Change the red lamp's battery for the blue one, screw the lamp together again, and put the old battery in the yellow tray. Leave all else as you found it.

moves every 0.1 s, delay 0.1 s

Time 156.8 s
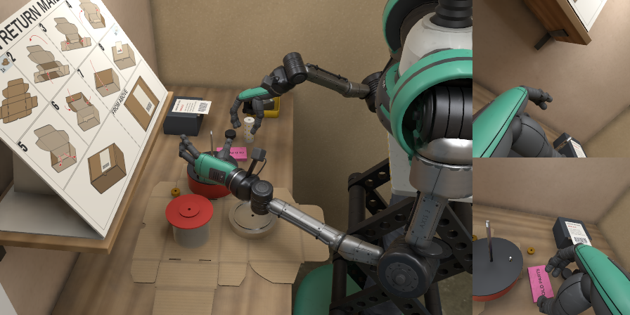C539 R506680505485597480419500559038t515520624i524573625m507574625r490540566l479539560e605669531 L481669471485502599598514515096t515512623i524395624m506400625r491461565l479462559e579672377

R499500500500499500500 L500500500499501500500t500498501i499507501m500504500
R492503501500494500500 L498501500496504501500t500492501i499513501m500512500
R483507502501489500500 L494503500492508501500t500489501i500515501m500512500
R472512503501482500500 L490505500487512501500t500487501i500513500m500512500
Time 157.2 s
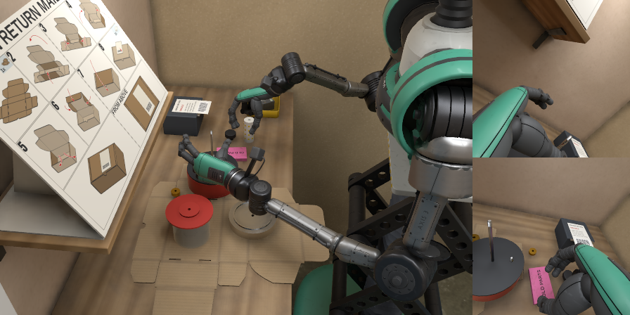C539 R504681505486597480416500555038t515520624i524573625m507574625r490540566l479539560e604668531 L481669471488506599598515511089t515508624i523405625m506404625r491460566l479461559e577671375

R462515504501476500500 L486507498483515501500i500512500m500512500
R455517506501473500500 L484509496479517500500i500512500m500512500
R453518506501472500500 L483510496477517499500t500497498i500511500m500512500
R454519506501472500500 L480511495476515499500t500492499i500505500m500505500
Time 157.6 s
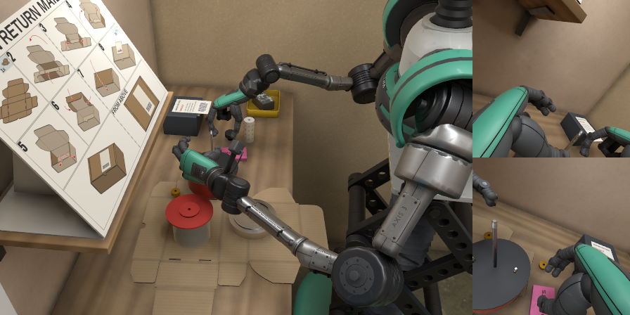C539 R488687507495597478403500524038t515520624i524573625m507574625r490540566l479539560e595665536 L477674471510530595598516485061t515496625i524421625m506419625r491460566l479461559e553656360

R457520506501472501500 L481512497476515500500t500490500i500504500m500505500
R464521505501474501500 L481512498475514501500t500488500i500502500m500503500
R473521503501477501500 L481513499474513501500t500498500i500502500m500502500
R484520502501483501500 L481515499473510503500t500490499i500506499m500506499r499500499l500500499
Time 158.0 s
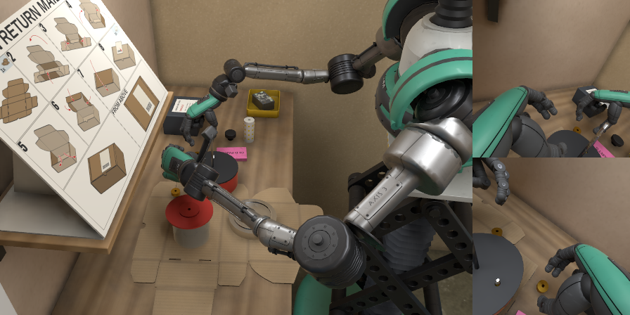C539 R473696509504598479401501486038t515520624i524574625m507574625r490540566l479539560e579657537 L469680469527560575592507462043t515484624i524427625m506426625r491460566l479461559e535640360

R493518500500490501500 L483517500473508505500t500497500i501500500m500501500r499500501l501500500
R499512500500496501500 L485520500474507508500i500499500m500501500r500500501
L487522501475506511500t500499500i500497500m500498500l500500501
L490524501476505513500t500499500m500499500
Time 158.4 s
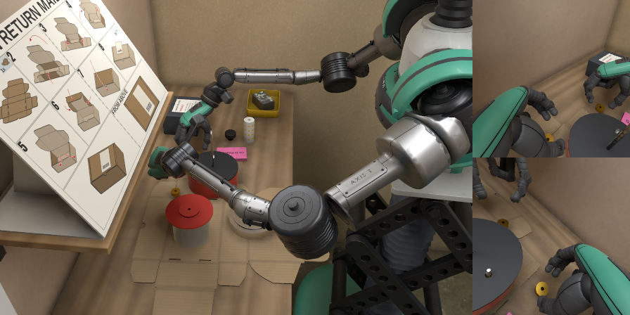C539 R470702509505598480404500473038t515520624i524574625m507574625r490540566l479539560e573655535 L462689467528585545587498450038t515481624i524428625m506428625r490460566l479461559e525633369

R501499500500500500500 L494524502479505514500i500499500
L497523502485504512500
L500521501491503508500e497501509
L501512500496502504500
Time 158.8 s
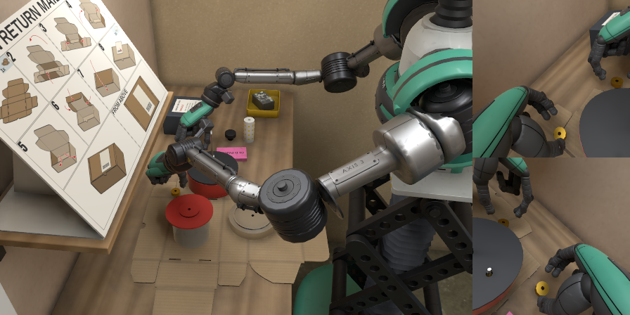C539 R470702509505598480404500473038t515520624i524574625m507574625r490540566l479539560e574655536 L459699467513597520583500445038t515480624i524427625m506427625r490460566l478461560e522632377

L500504500
hold
R500500500
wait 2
R501506499t500502500i500498500m500497500 L501507500t500498500i500502500m500502500
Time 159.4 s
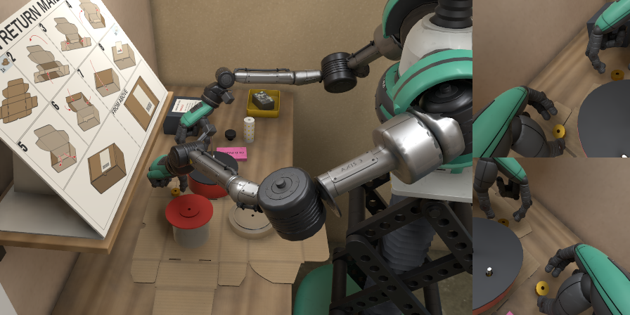C539 R470702510505598480404500473038t515520624i524574625m507574625r490540566l479539560e574655536 L459702467511598518583501444038t515480624i524427625m506427625r490460566l478461560e522632378

R502512498t500505500i500495500m500495500 L501514500t500495500i500504500m500504500
R502514498m500495500 L501515499i500504500m500504500
R501510499t500504500i500495500m500495500 L500510499t500496500i500504500m500504500
Rt500504500i500496500m500495500 L500506499t500496500i500504500m500504500
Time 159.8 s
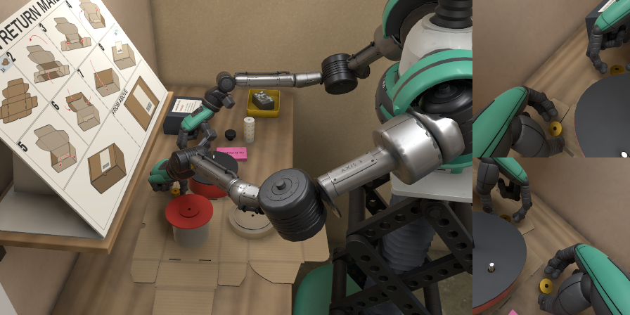C539 R470706509505598480404500473030t515524624i524569625m507569625r490540566l479539560e574656535 L459706467512598518583501444031t515476624i524430625m506431625r490460566l478461560e522634379

Rt500504500i500495500m500495500 Li500504500m500504500
Rt500504500i500495500m500495500 Lt500496500i500504500m500504500
Rt500504500i499495500m500495500 Lt500496500i500504500m500504500
Rt500499500i499495500m499500500 Lt499496500i500504500m500504500
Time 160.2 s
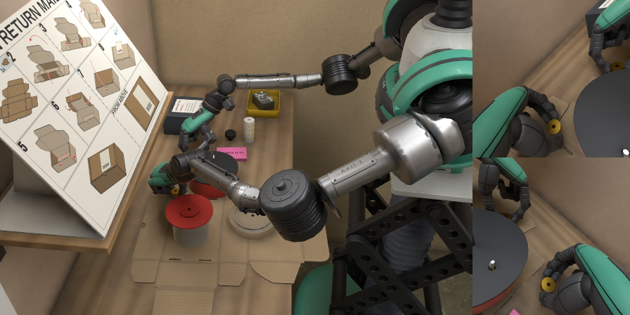C539 R470707509505598480404500473021t515528624i524564625m507564625r490540566l479539560e574656534 L459707467511598518583501444022t515472624i524435625m506435625r490460566l478461560e522634379

Rt500501500i500499500m499499500 Lt499501500i500504500m500499500
Rt500507498i500499499m500497499r500500499l500500499 Lt500499500i499500500m500501500
R500500500t500511498i500498499m500496499r500500497l500500497 L501499500t501493498i499501499m500502499r500500499l500500499
R500497500t500511497i499496499m500495498 L500496500t501488497i499503499m500505499r500500497l501500497
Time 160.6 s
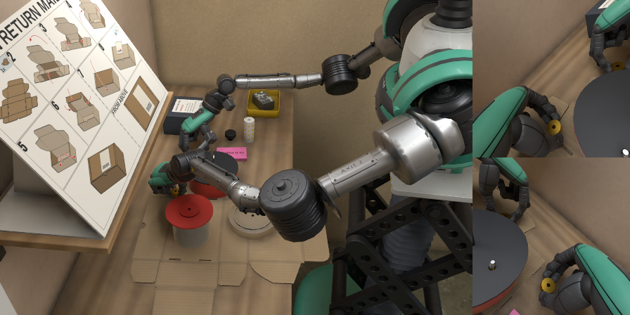C539 R470707509505598480404500473019t515528625i524562625m506563625r490540566l479539560e574656534 L459707467511598518583501444020t515472625i524438625m506436625r490460566l478461560e522634379

R500492500r500500497l501500497 L500491500t501491498m500504499
R500485500m500494498r500500497l501501497 L500485500m500505498r500500497l501499497
R500482500r500500497 L500483500t500493498i500504499r500500497
R500487499i499495498r500500497l500500498 L500487500t500492498r500500497l500500498
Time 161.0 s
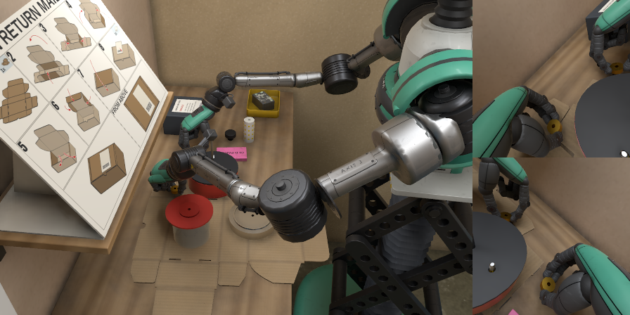C539 R470704509505598480404500473017t515530624i524562626m506563626r490540562l479539556e574656535 L459704467511598518583501444018t516469624i523437625m506436625r490460563l479460557e522633378

Rr500500497l500500498 Lr500500497l500500498
R500499500t501510497l500500498 Lr500500497l500500498
Rr500501498l500501498 Lt500491498l500499498
R501498499t501511497 L501498500r500499498l500499498
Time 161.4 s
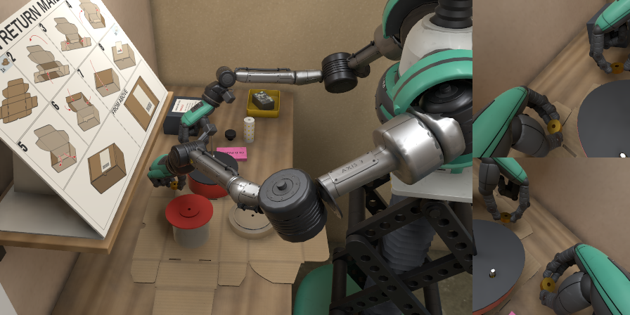C539 R470701509505598480404500473017t515530624i524561625m507562626r490540558l479540553e574656536 L459701467512598518583501444018t516470624i524438625m506436625r491460559l479460554e522632377

R506490493l500501499 L507490501l500499498
R512480486500499500500m499494497r499501499l500501499 L513480501500499500500t500490497i499504498r499499498
R518468479 L521471502m500505498r499499499l500499499
R521462475 L529467502m500506498
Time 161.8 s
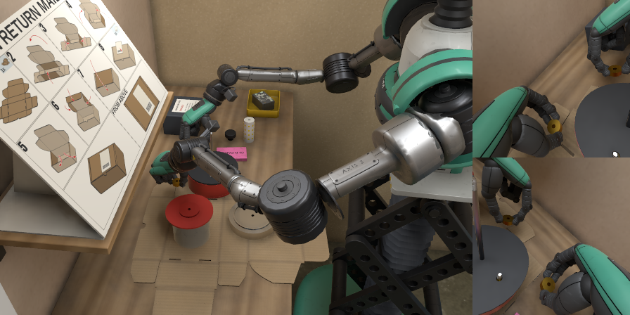C539 R472697506505598480404500473017t515530624i524561625m506562625r490541557l478541551e576656537 L462697467511598518583501444017t515469624i524438625m506436625r490459557l478459552e522631375

R521464475r500502499 L535467503499499500500t501489497i499505499r500498499e503488481
R518472478500499499500 L536471503e503489483
R513489484 L533480503500499499500e503494488
R508505491 L528492502e504499491
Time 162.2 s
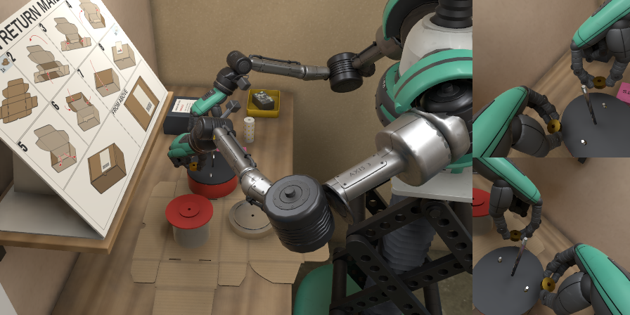C539 R480683496505598481404499472017t515530624i524561625m506562625r490543556l478542551e579657538 L475684468510598518584501445017t516469624i523438625m507436625r490457556l478458551e523627367

R503508496 L518504502
L509512501
L503511501
hold
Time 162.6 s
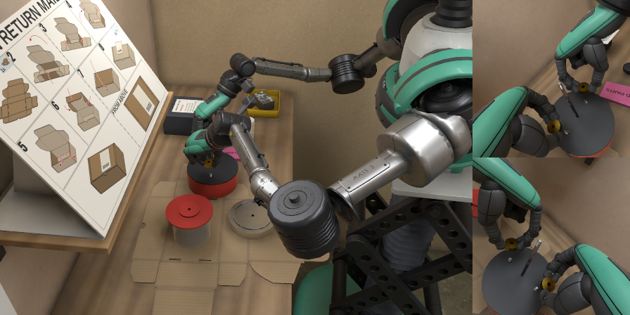C539 R482685494506598480404500472017t515530624i524561625m506562625r490543556l478542551e580658538 L483684468511598518584500446017t516469624i523438625m507436625r490457556l478458551e525627365

hold
Rt500511497
R500500500 L500501500500499500500
R502504497 L501508503
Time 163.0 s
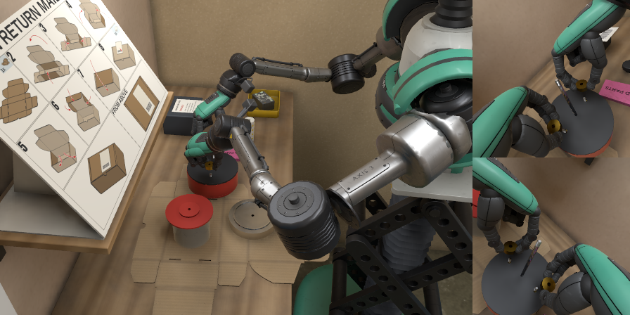C539 R482685494506598480404500472017t515530624i524561625m506562625r490543556l478542551e580658538 L483685468511598518584500446017t516469624i523438625m507436625r490457556l478458551e525628365

R503507494 L502515506
R503508494 L502514505
R503507495 L501508502
R502506497 L500505500
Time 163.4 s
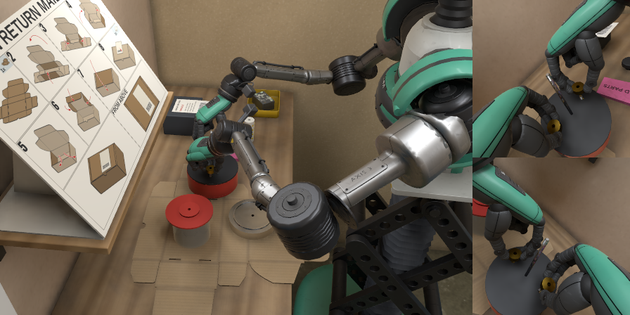C539 R483687492506598480404500472017t515530624i524561625m506562625r490543556l478542551e580658537 L483690470511598518585500447017t516469624i523438625m507436625r490457556l478458551e525630367

R501504498 L500504500
R500504500 L500503500
R500504500 L500502500
R500504500
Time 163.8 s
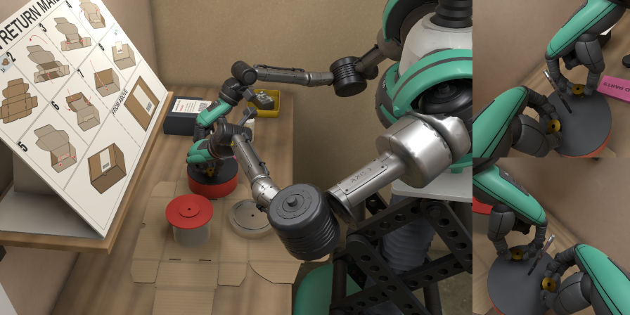C539 R483690491506598480404500472017t515530624i524561625m506562625r490543556l478542551e581659536 L483692470511598518585500447017t516469624i523438625m507436625r490457556l478458551e525631367

R500504500
R501503500
R501502500t499510497m501495498
R500501500
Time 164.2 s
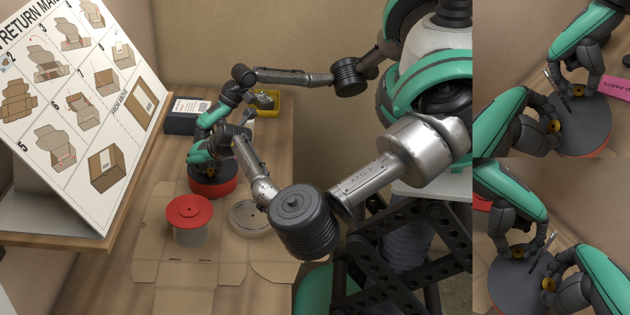C539 R483691491506598480404500472017t515530624i524561625m506562625r490543556l478542551e581659536 L483692470511598518585500447017t516469624i523438625m507436625r490457556l478458551e525631368

hold
hold
hold
R500501500 L500502500
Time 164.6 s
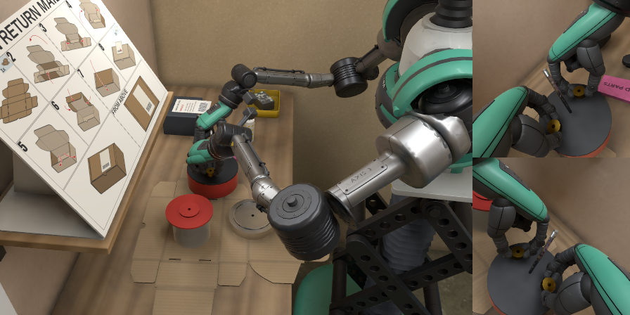C539 R483691491506598480404500472017t514530624i524561625m507563625r490543556l478542551e582659536 L483692470511598518585500447017t516469624i523438625m507436625r490457556l478458551e525631368

R500503500 L500504500
R501503500t502511498i499495499
hold
hold
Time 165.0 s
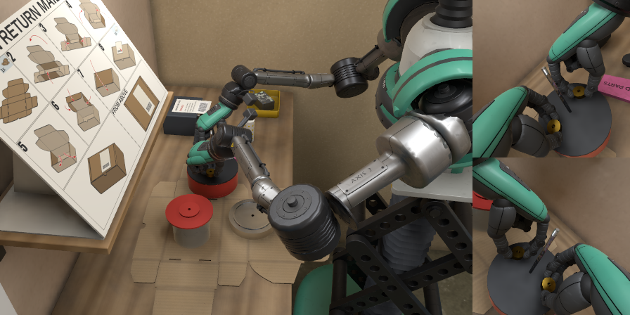C539 R483692491506598480404500472017t514530624i524561625m507563625r490543556l478542551e582660536 L483693470511598518585500447017t516469624i523438625m507437625r490457556l478458551e525632368

R500501500
Rt501508498i499496499m499495499 Lt500492498i500503499m499505498
Rt500503500i500499500m500498500 Lt500497500i500501500m500502500
R500500500499500500500t500499500i500501500m500501500 L500500500500499500500t500501500i500499500m500499500
R500502501496504500500t500499500i500501500 L500501500500494500500t500501500i500499500
R500504502492508499500t500498500i500502500m500502500 L500501499501488499500t500502500i500498500m500498500
R501505503489510498500t500498500i500503500m500503500 L501501499501486499500t500502500i500497500m500497500
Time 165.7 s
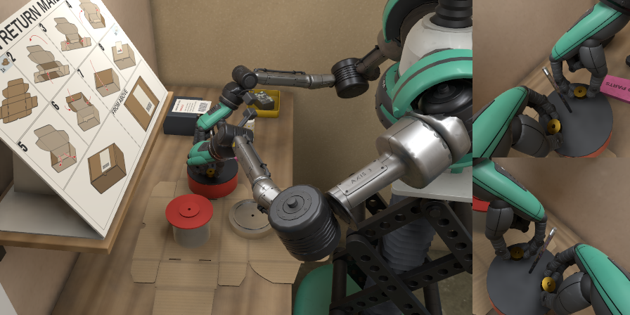C539 R483693491505597477403499475021t514528625i524563626m507564625r490543556l478542551e582660536 L483693470510598519587500451021t515471625i524437625m506435625r490457556l478458551e526632368

R501504503489511498500t500495500i500507500m500506500r500499501l500499501 L500500499501487500500t500505500i500494500m500495500r500501501l500501501
R501506502489511498500t501496500m500508500r500499502 L500501500501492500500i500494500r500501502l500500503
R500507502489511498500m500508501r500498506l501498505 Li500497500r500502506l500501504
R500508502490510497500t501498500r500499504l501499504 Li500499500r500501504l501503504
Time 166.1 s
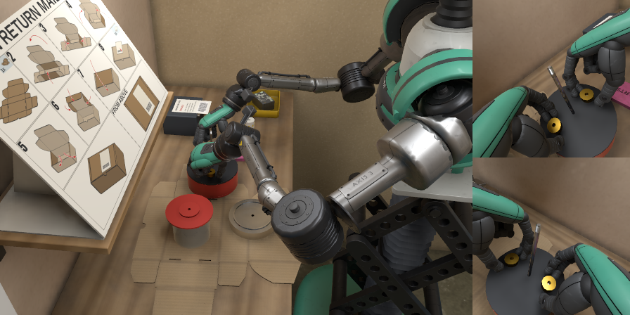C539 R483693492502592461401498490029t514525624i524570626m507568624r490542558l478541552e587663535 L483694470508597522594501465031t515476625i524430625m507430625r490458558l478458553e527635369

R501509502492509497500m499506502 Ll501502504
R501509502495506498500m499506503r500500502l500500503 Lr500501503l501501504
Rt500499500m498507504 Ll500500502
R501509501t500499500r500500502l500500503 Lr500501503l500500502
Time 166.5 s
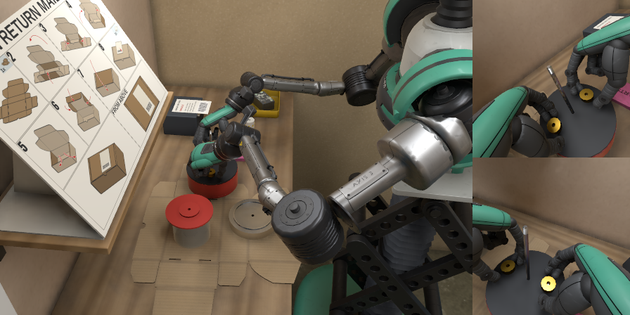C539 R483693492498587451400498501032t515523624i524570626m507569623r490541562l478539557e590665533 L483694470508597522594501465032t515476625i524430625m507430625r490460563l479461558e527635369

Rr500500502 Lr500500502
Rm498507505r500500502
Rr500500502 Lr500499501
Rt500501500m498508505
L498501501
Rm498509505
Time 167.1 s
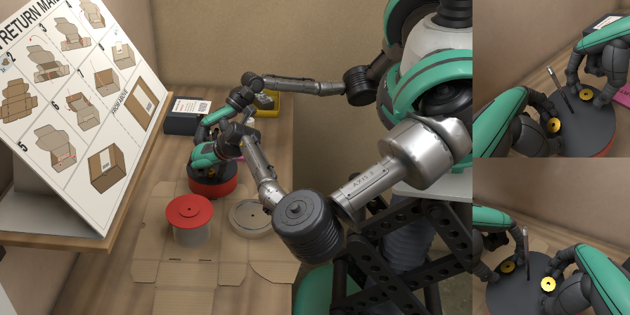C539 R483693492497587451400497501031t515523624i524570626m506569624r490541565l478540559e590665533 L483694470508597522594501465032t515476625i524430625m507430625r490460566l478461560e527635369

Rm499510504
hold
hold
Rm498508504 L494500490
L492500482e502491486
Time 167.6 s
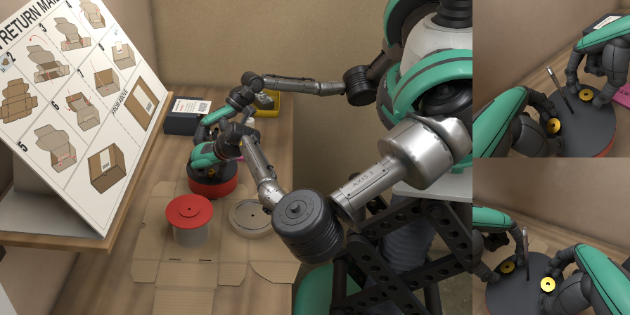C539 R483693492497587451400497501033t515524624i524570626m507572625r490541565l478540559e590665533 L483694470508597522594501465032t515476625i524430625m507430625r490460566l478461560e527635369

L499500482500501500500e503492485
Rm498506503 L509500493
Rm498505503 L515502515
Rm498504503 L512501534
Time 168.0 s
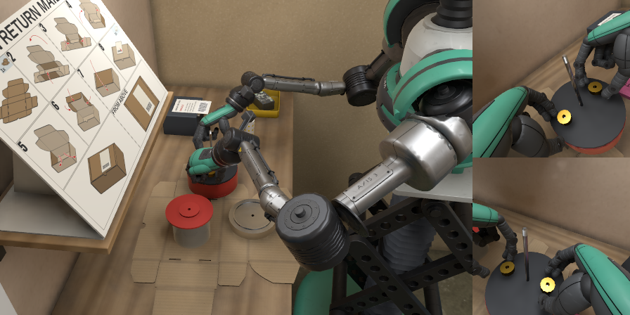C539 R483693492497587452400497501033t515524624i524570626m507573626r490541565l478540559e590665533 L484693464507597522593501464032t515476625i524430625m507430625r490460566l478461560e528633364

L498500535
Rm498504503 L481500520
Rm498504502 L474500493
Rm498503502 L482500474e502491483
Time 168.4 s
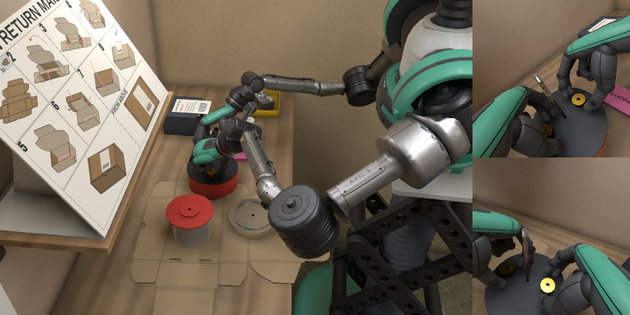C539 R483693492497587451400497501033t515524624i524570626m507573626r490541565l478540559e590665533 L483694474508597521593501464032t515476625i524430625m506429625r490460566l478461560e525636373

Rm498502502 L500501468t497499499e508492473
Rm498501502 L515500478t493494499e510496477
Rm498500501 L523501507e503504499
L517501530t500499500
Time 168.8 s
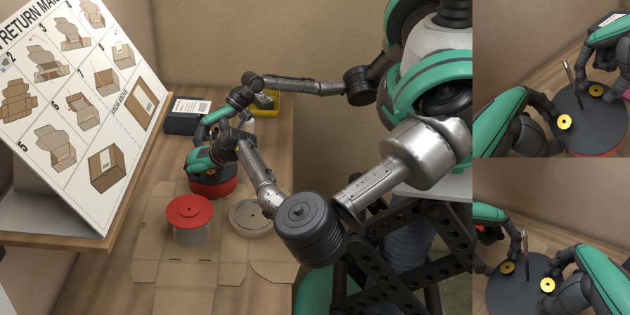C539 R483693492497587452400497501033t515524624i524570626m507573626r490541565l478540559e590665533 L483694465508597522593501464033t515478624i524430625m506430625r490460566l478461560e528634365

Rm498501501 L499501534
Rm498500502 L481501520
L474500493
L482500474
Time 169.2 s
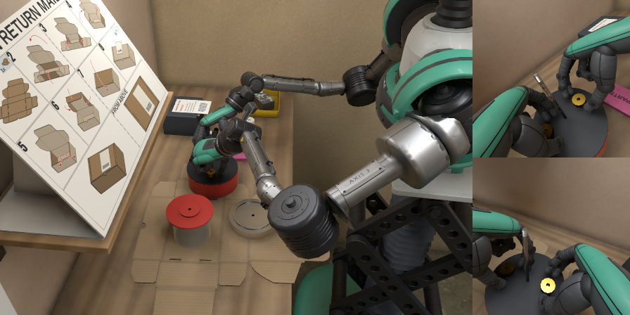C539 R483693492497587451400497501033t515524624i524570626m506573625r490541565l478540559e590665533 L483694474508597521593501464032t515476624i524430625m506429625r490460566l478461560e525636373

L500500469
Rm498498501 L516500478t493493499
L524501507t498497499e502502498
Rm498498501 L517501530t500499500
